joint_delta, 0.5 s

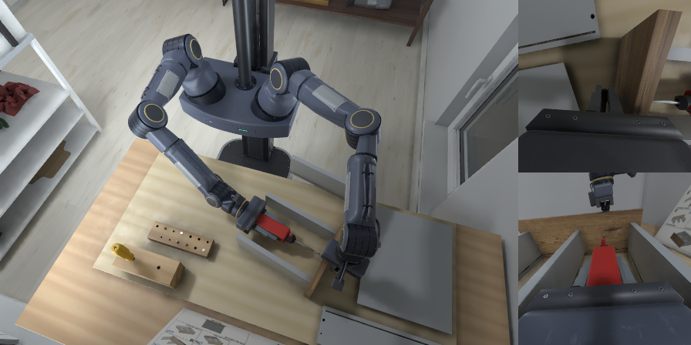R joints -10 89 29 69 97 30 12, 534 304 80, 22 97 -13, 97 -23 0, 42. L joints 46 64 61 45 -71 83 -22, 597 501 91, 7 0 -100, -25 -97 -1, 11. Torso joints 560. Base. Camera 854 364 988, -48 -17 -86, -31 95 -2

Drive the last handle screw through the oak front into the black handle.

R498502500496500500501490 L500500500500500502500489 B500500500
